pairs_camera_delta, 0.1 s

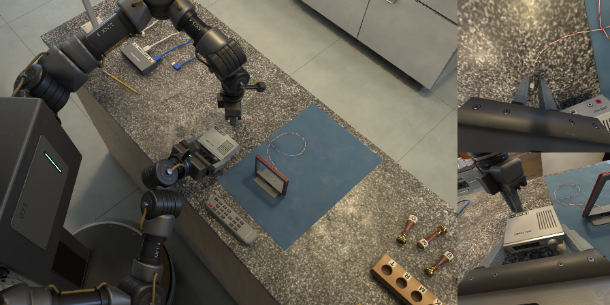R -46 -8 1211, 63 -32 70, 71 60 -36, 100. L 14 -107 1296, 2 49 87, 1 87 -49, 20. Camera 1957, -3 -49 -87

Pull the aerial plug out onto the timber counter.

R: position x=-11 y=-5 z=-29 rotation rx=+0.2 ry=+0.2 rz=-0.2 grip=-10 | L: position x=+0 y=+4 z=+7 rotation rx=+0.0 ry=+0.1 rz=-0.1
